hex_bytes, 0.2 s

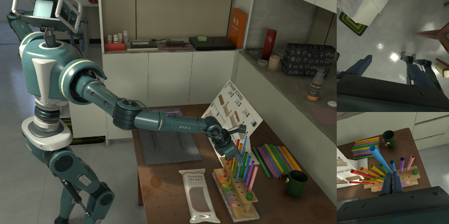R 312 776 949, 63 76 12, 20 -1 -98, 5. L -518 670 1821, 0 100 0, 66 0 -75, 110. Base. Camera 1766, 2 52 85, 100 -4 0

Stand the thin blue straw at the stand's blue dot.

7EE800836800800800FFF800800800800800800000800800800
